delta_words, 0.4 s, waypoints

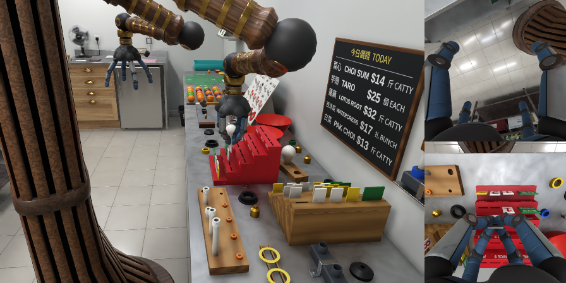R 82 442 1053, 0 100 -1, 64 1 77, 6, tips 0 -13 178, 12 -1 177, -1 12 178, -12 0 178. L -413 325 1502, 0 100 0, 50 0 -87, 195, tips 0 110 179, 110 0 179, 0 -110 179, -110 0 179. Base. Camera 602, 1 39 92, 100 -2 0

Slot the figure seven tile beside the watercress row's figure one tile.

R left 1 down 6 tipaway 0 close 6t500510494i487505492m501485490r516496490 L near 1 tipaway 0 B500500500
